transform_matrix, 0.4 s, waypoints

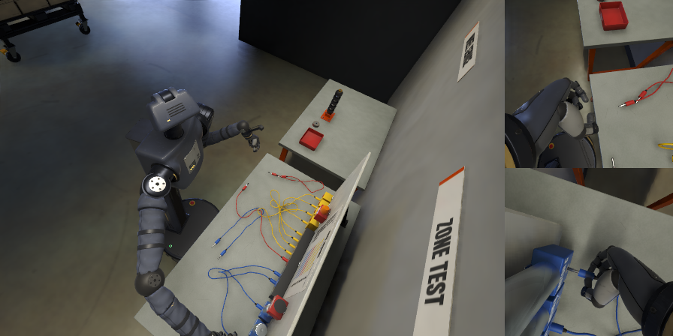R 548 -590 53, 58 57 -58, -23 -57 -79, 3, tips 18 34 106, 18 58 108, 6 45 63, -10 43 56, -22 42 51. L 364 374 138, 44 -42 -79, -9 -90 43, 14, tips 17 -27 107, 17 -67 108, 6 -44 74, -10 -40 66, -21 -39 59. Base. Camera 482 -579 1311, -8 57 -82, 95 29 11
right matrix: 0.785 -0.228 0.576 0.548 -0.586 -0.575 0.572 -0.590 0.200 -0.786 -0.585 0.053; gripper: 0.003; thumb: 0.018 0.034 0.106; index: 0.018 0.058 0.108; middle: 0.006 0.045 0.063; ring: -0.010 0.043 0.056; little: -0.022 0.042 0.051
left matrix: 0.892 -0.089 0.443 0.364 0.121 -0.898 -0.423 0.374 0.436 0.431 -0.790 0.138; gripper: 0.014; thumb: 0.017 -0.027 0.107; index: 0.017 -0.067 0.108; middle: 0.006 -0.044 0.074; ring: -0.010 -0.040 0.066; little: -0.021 -0.039 0.059
base: 0.000 0.000 0.000

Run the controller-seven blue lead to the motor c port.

right matrix: 0.775 -0.232 0.588 0.562 -0.597 -0.574 0.560 -0.593 0.207 -0.786 -0.583 0.054; gripper: 0.000; thumb: 0.020 0.050 0.097; index: 0.022 0.041 0.097; ring: -0.011 0.042 0.056; little: -0.021 0.041 0.051
left thumb: 0.017 -0.026 0.106
